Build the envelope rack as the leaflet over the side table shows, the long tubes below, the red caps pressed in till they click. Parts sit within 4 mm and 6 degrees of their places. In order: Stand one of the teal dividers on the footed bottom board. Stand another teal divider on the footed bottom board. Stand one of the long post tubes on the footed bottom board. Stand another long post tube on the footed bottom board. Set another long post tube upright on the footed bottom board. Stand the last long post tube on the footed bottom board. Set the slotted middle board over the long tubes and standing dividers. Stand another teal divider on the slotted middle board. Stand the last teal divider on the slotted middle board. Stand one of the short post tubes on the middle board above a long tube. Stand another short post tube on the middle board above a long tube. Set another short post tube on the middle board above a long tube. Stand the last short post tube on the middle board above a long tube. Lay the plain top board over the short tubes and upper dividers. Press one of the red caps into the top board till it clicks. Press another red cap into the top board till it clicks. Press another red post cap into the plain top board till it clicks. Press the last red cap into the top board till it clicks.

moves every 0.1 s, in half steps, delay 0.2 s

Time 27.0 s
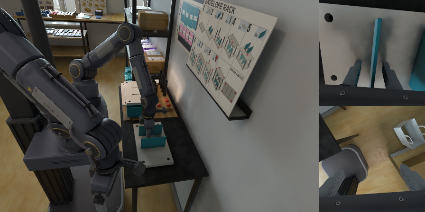C536 R475636322500600500486500401110e416534350 L499682433500600500520500402041e470557466

L497410503
L501414510
L503436522
L508462539
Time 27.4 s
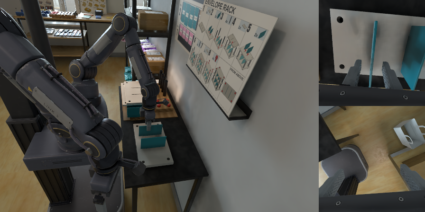C536 R475636322500600500486500401110e416534350 L499665433500600500520500402041e461548473

L513480561
L519484584
L521486598
L525484603
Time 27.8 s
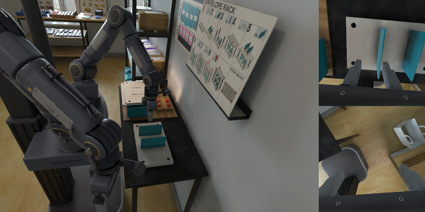C536 R475636322500600500486500401110e416534350 L501657443500600500520500402041e457545482

L525484605
L524484606
L523486604
L525486603
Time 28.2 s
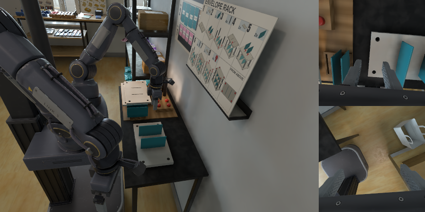C536 R475636322500600500486500401110e416534350 L507654465500600500520500402041e453545494

L525486605
L523484604
L523484604
L524486601
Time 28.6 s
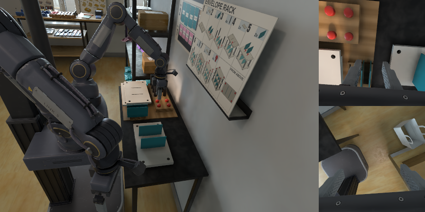C536 R475636323500600500486500401110e416534350 L513651487500600500520500402041e451546503

L525486605
L525486605
L525484603e506526538
L524484601
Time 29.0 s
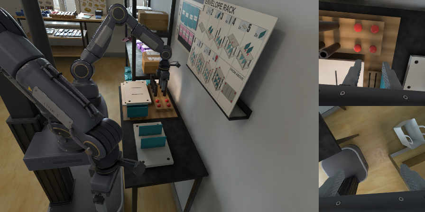C536 R475636323500600500486500401110e416534350 L518649507500600500520500402041e451549509

L523490598
L519498586
L514510563
L508520537
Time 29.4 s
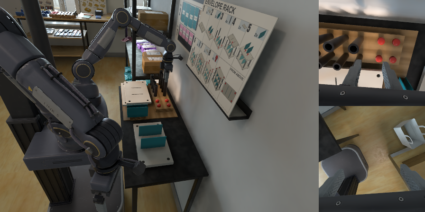C536 R475636323500600500486500401110e416534350 L523646528500600500520500402041e453555516

L503518516
L499508504
hold
hold
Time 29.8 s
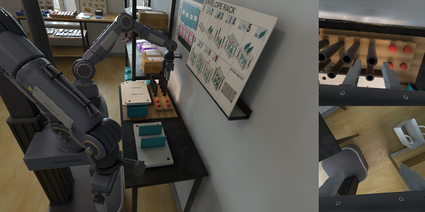C536 R475636323500600500486500401110e415534350 L526649538500600500520500402041e456560520

hold
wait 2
L499498496
hold
hold
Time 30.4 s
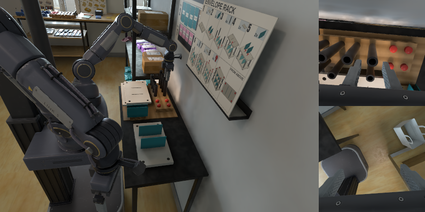C536 R475636323500600500486500401110e415534350 L526649538500600500520500402041e456560519

hold
L498514501
L496530499
L496548499
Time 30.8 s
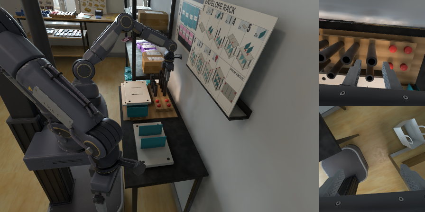C536 R475636323500600500486500401110e416534350 L526650538500600500520500402041e456560519

L498558501
L498560501
L497554499
L497542499
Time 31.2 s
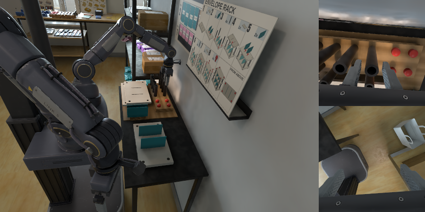C536 R475636323500600500486500401110e416534350 L525662538500600500520500402041e459565521

L498528501
L498512501
hold
hold
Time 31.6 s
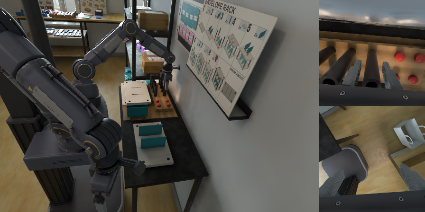C536 R475636323500600500486500401110e415534350 L525669538500600500520500402041e461568522

hold
L500498500500500500460
hold
hold
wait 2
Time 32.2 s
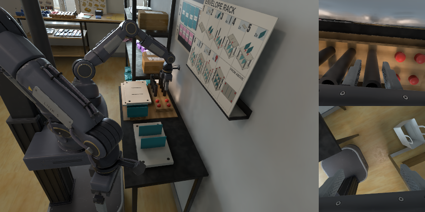C536 R475636323500600500486500401110e415534350 L525669538500600500520500402029e461568522

hold
L497488499
L497468499
L497442499
L499420498
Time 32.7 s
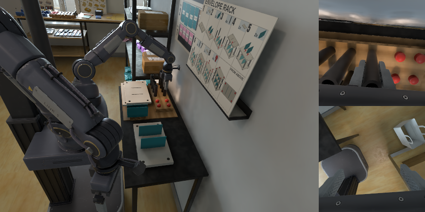C536 R475636323500600500486500401110e415534350 L525668538500600500520500402025e460566521

L499418490
L497432478
L494450456
L491464432
